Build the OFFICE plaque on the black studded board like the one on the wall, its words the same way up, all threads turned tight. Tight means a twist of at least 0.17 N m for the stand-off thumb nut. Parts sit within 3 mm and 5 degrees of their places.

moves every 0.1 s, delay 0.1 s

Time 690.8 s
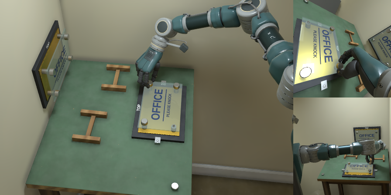C547 R505754504501600500432501426021t515528625i524564626m507565625r490540566l478539559e588671499

R501500498500504500500t501503499i499498499m500499500
R501500498500504500500t502510497i499495498m500497498r500500499
R501500498500504500500t502518495i499493497m499495497r500500497l501500497
R501500498500513500500t503521494i499491498m499493497
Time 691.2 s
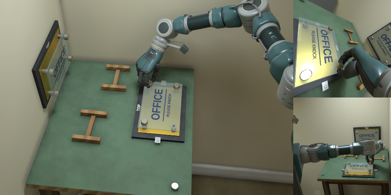C547 R505754504501600500429501430019t514529625i524562625m507563625r490540565l478539559e589671499

R501500499500528500500r500500497
R502499499500539500500i498492498r500500497l501501498
R501499499500537500500i498491497l501501498
R501499499500530500500t504518494m500492497r500500497l500500498
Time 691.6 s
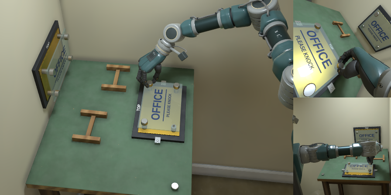C547 R505755504501600500407501463017t514531624i524562626m506563625r490540561l479540556e596669500

R500499499500524500500r500500497l500500498
R500499499500522500500
R500498499500522500500r499501498l500501498
R500498498500522500500
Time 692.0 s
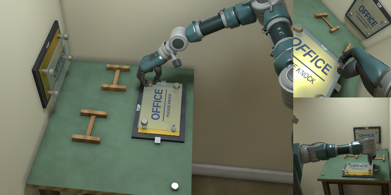C547 R505755504502600499400502496017t514530624i525562626m506563625r491540558l479540553e599664500

R500499498500523500500e499498500
R500499498500524501500r500501499l500501499e503507501
R501499499501525501500e504515502
R501499499501525500500
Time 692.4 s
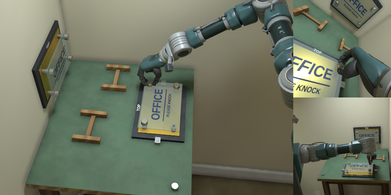C547 R505755504501600499404501528017t514530624i525562626m506563625r490541557l478541552e599662499

R500499499500526500500r500501499
R501499499500534500500
R501499499500545500500
R501500499500554500500e466511497
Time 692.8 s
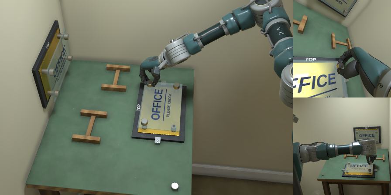C547 R505754504501600499419501559017t515531624i525562626m506563625r490542556l478542551e598666500

R501500499500560500500
R501499500500562500500
R501499500500563499500
R502500499500563499500
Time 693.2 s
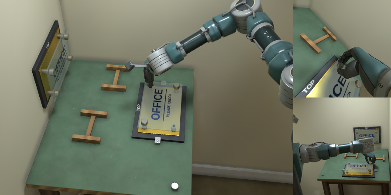C547 R504754504499600500497500600017t515530624i525562626m506563625r490542556l478542551e583670498

R502500499500564499500e450507481
R502499499499564499500
R502499499500563500500
R502499498500549500500
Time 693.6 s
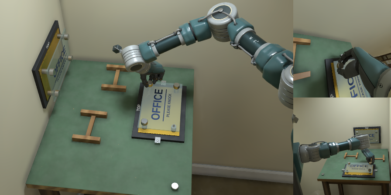C547 R504754505500600500576500565017t515530624i525562626m506563625r490542556l478542551e564673491

R502499498500526500500
hold
hold
R502499499500497500500t501514496i498492497m500495498
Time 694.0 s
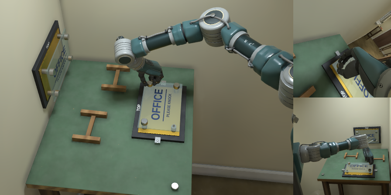C547 R504754505500600500593500536017t515530624i525562626m506562625r490542556l478542551e557675488

R502499499500492500500t500505499i499497499m500498499
R502499499500474500500t500499500i500501500m500501500
R502499499500455500500i500501500m500502500
R502499499500445500500t499499500i500502500m500502500
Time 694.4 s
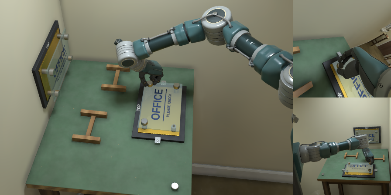C547 R504754505500600500583500556020t516528625i525563626m506563625r490542556l478542551e559675489

R501499500500444500500t499498500i500502500m500503500
R501499500500444500500t499497500i500503500
R501499500500444501500
R501498499500444501500t500499500i500503500m500501500r500499502l500499501
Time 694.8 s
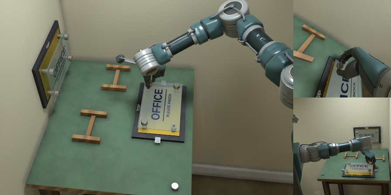C547 R505754505501600500518500598025t515526625i525566626m506566625r490542556l478542551e573672495

R500498499500444501500t500501500i499501500r500499504l501497503
R500499499500443500500l500498505
R501499499500444501500r500499506l500499503
R501499499500450501500l500500502e534499504
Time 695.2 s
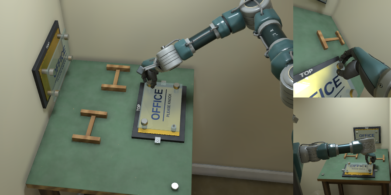C547 R504754504502600500442501582026t515526625i524568626m506567625r490541560l478539555e590667499

R501499499500456501500r500499505l501500502
R500499499499461501500r500500502
R500498501500468501500r500500502l500500502
R500498501500474501500l500500502
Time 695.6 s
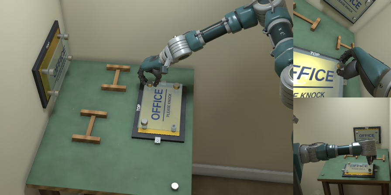C547 R505755504501600499406501534026t515526625i524568626m506567625r490540565l479539557e600666500

R500499500500477500500
R500499499500478500500
R500499499501477500500
R501499499501475500500
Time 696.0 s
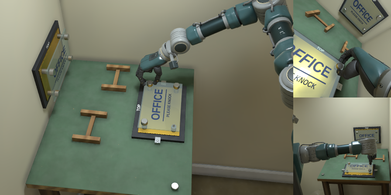C547 R504754504501600500400501502026t515526625i524568626m506567625r490540566l479539559e600664500

R501499498500473500500
R501499497500473500500
R501499497500470500500
R501499498500462500500
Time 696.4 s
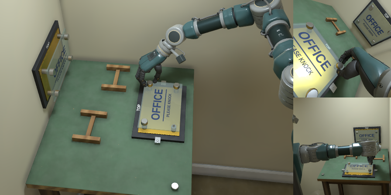C547 R505754505501600501406501466026t515526625i524568626m506567625r490540566l479539559e598668500

R501499498500456500500
R500498498500468501500
R500498498500485501500
hold
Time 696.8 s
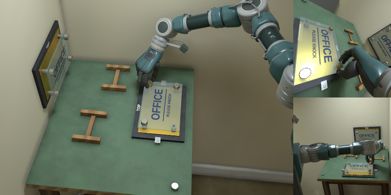C547 R504754504500600500432501426026t515526625i524568626m506567625r490540566l479539559e589671499

hold
hold
hold
R502500498500502499500t500506499i500493499m500496500
R502501498499503499500
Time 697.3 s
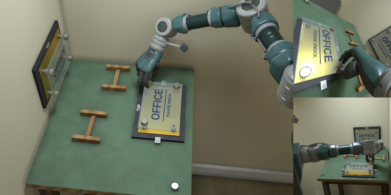C547 R504754504500600500433500426026t515526625i524568626m506567625r490540566l479539559e588671499

R502501498499504500500t500503500i500494500m500495500
R501500498500504500500t501500500i500501500m500498500
R501499498500504500500t501507498i499498499m500498499r500500499
R501500499500506500500t502514496i499495498m500496498r500500497l500501498
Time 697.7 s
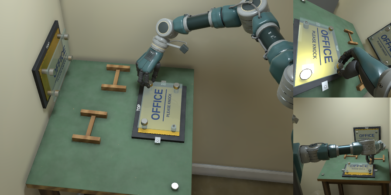C547 R505754504501600500430500429020t514528625i524563626m506563625r490540566l479539559e589671499

R501500499500519500500t502519494i499492497m500493497l501500497
R501500499501533499500t502517495i499492498r500500497l501501497
R502499499501540500500t502517495r500500497l501501498
R501498499500534501500r500500497l500500498
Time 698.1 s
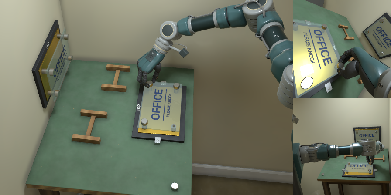C547 R505755504502600500414501449017t514530624i524562625m506563625r490540563l479540556e594670500

R501498499500527501500r500500497l500500498
R500498499500523500500m500492497r500500497l500500498
R500498499500522500500
R500498499500521500500r500501497l500501498
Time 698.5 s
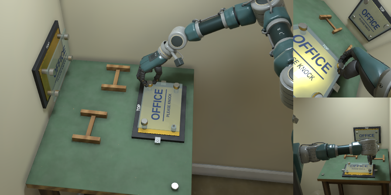C547 R505755504501600500401501488017t514531624i524562625m506563625r490540560l479540554e599665500

R500498499500522500500
R500498498500523500500e500500500
R500499498500524501500t503516495i498492497r499501499l500501499e503509501
R500499499500524501500e504515502
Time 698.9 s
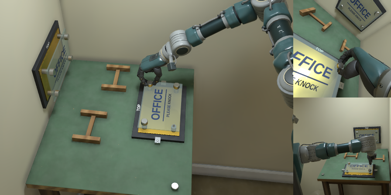C547 R505755504502600499402502518017t514530624i524562625m507563625r491541557l479541552e598661499

R501498499500524500500
R500499499500526500500m499492497r500502499
R501499499500536500500
R501499499500547500500
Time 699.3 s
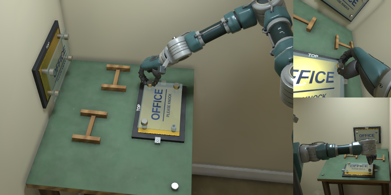C547 R505755504501600499414501550017t514530624i524562625m507563625r490542556l478542551e599665500

R501499500500556500500
R501499500500560500500
R501499500500563499500
R501499500500563499500
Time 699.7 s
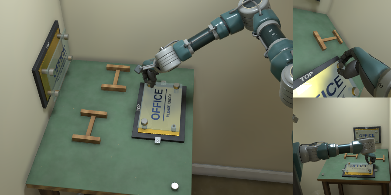C547 R504755504499600499469501595017t515530624i524562625m506562625r490543556l478542551e586669499

R502499499500563499500
R502499499500563499500
R502499499500564499500e458509480
R502499499500563499500
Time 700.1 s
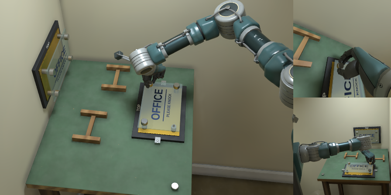C547 R504755505499600500554500584017t514530624i524562625m506562625r490543556l478542551e567673493

R502498499500545500500
R503499498500521500500
hold
hold
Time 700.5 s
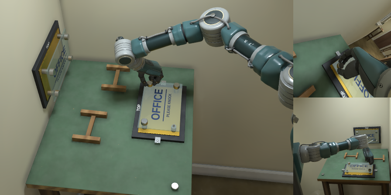C547 R504755505500600501593500537017t515530624i524562625m506562625r490543556l478542551e557675488

R502499499500498500500t502515496i499493498m500494497
R502500499500492500500t501507498i500497499m500497499
R502500499500474500500t500499500i499500500m500501500
R502500500500456500500i500501500
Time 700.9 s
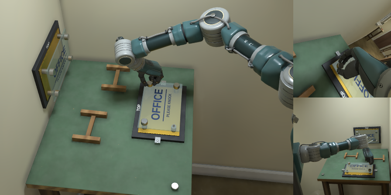C547 R504755505500600501592499540018t516529624i524562625m506562625r490543556l478542551e558675488

R501500500500446500500t499499500i500501500m500502500
R501500499500444500500t499498500i500502500m500503500
R501499499500443500500
R501498500500443500500
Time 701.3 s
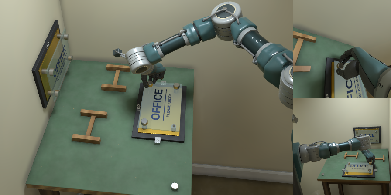C547 R504755505500600500546500589022t516527624i524564625m506564625r490543556l478542551e569673494

R501498500500443500500t499499500
R501499499500444501500t499500500i500501500m500501500r500499502l500499501e545492511
R501499499500444501500
R501499499500445501500i500501500m500501500r500497503l500500503e540493506
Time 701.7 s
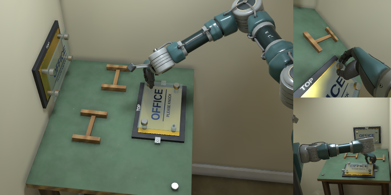C547 R504755505501600500469501595025t515526624i524566625m506566625r490543556l478542551e586669499

R500498499500449501500i500501500r500497504l500500503
R500499498500455501500r500499506l500499503
R500500499500461500500r500500505l500499502
R500499500500468501500l501498504
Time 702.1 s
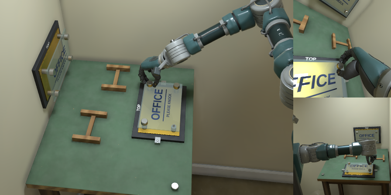C547 R505755504501600500414501551026t515526624i524567625m506567625r490540561l478541555e599666500

R500498500500474501500r500500502
R500498500500477501500r500500502l501499503
R500498500500478500500
R501499500500478500500
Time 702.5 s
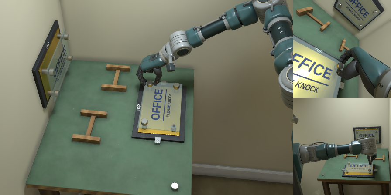C547 R505755504501600500401501514026t515526624i524567625m506567625r490540565l479539559e600663499

R501499498500476500500
R501500498500474500500
R500499497500473500500
R500499497500472500500
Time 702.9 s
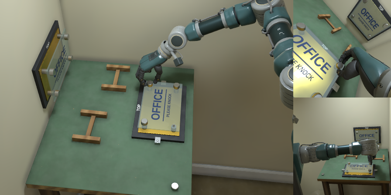C547 R505755505501600500402501481026t515526624i524567625m506567625r490540566l479539559e599666500

R501499498500465500500
R502499498500456500500
R500498498500464501500
R500498498500482501500
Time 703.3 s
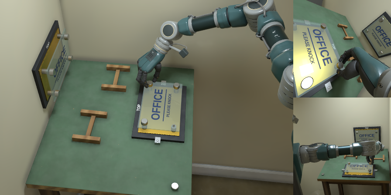C547 R505755505501600500422501437026t515526624i524567625m506567625r490540566l479539559e591670499

hold
R503499499
hold
hold
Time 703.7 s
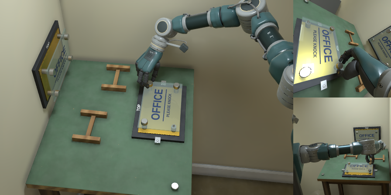C547 R504754504500600500433500426026t515526624i524567625m506567625r490540566l479539559e588671499

R501501498500501499500t500504500i500497500m500497500
R502501498500503499500t500505500i500496500m500496500
R502501498500504500500t500505500i500496500m500496500
R501500498500504500500t501500500i500495500m500495500
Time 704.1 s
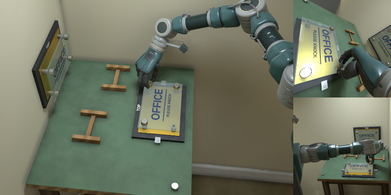C547 R505755504502600500432501427022t514528624i524565625m506565625r490540566l479539559e588671499

R501500498500504500500t501502500i500499500m501500500
R501500498500506500500t503515496i499494498m500494497r500500499l500500499
R502500499500519500500t504530489i498489495m500489494r500500497l500500497
R502501499500533500500t506537483i497484493m499484492l501500497
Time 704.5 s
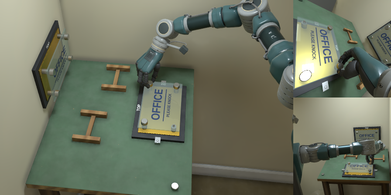C547 R505755504501600500427501432019t514528625i524562625m506563625r490540566l479539559e589671499

R502500499500540500500t506535484r500500497
R501499499500534501500i497484494m499483492r500500497l501501498
R500499499500526501500l501501498
R500499499500522501500i498483494r500500497l500500498
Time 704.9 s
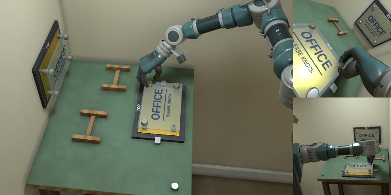C547 R505755504502600500404502472016t513532624i523562625m506563625r490540562l479539556e598667500

R500499499500522500500r500500497l500500498
R500498499500521500500
R500499499500521500500
R500499498500522500500t507534485r500501498l500501498e500499500
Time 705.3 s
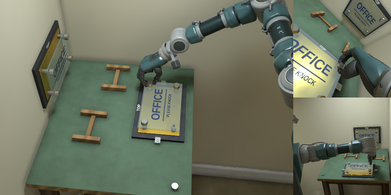C547 R505755504502600499400502502016t513531624i525561625m508563625r490540559l479540553e598662499

R500499498500523500500e503508501
R500499499500524501500e504514502
R501499499500524501500t508534485r499501499l500501499
R500499499500525500500
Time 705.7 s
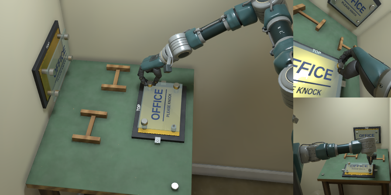C547 R505755504501600499405501532016t513531624i525561625m508563625r491541557l479541551e599663500

R500499499500533500500
R500499499500544500500r500502499
R501499499500553500500e469513497
R501499500500559499500
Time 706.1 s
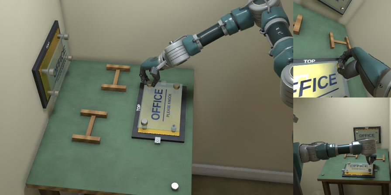C547 R505755504500600499430501571016t514531624i525561625m508562625r490542556l478542551e595666500

R501499500500563499500
R501499500501564499500
R501499499501560499500t507535484
R501499499500552499500
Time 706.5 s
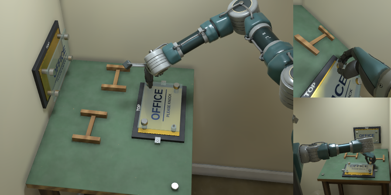C547 R505755504499600500507500600016t514531624i525561625m507562625r490543556l478542551e578671497

R502499499500545500500e468504487
R503499499500543500500t510535484
R502499499499542500500
R502499499499542499500
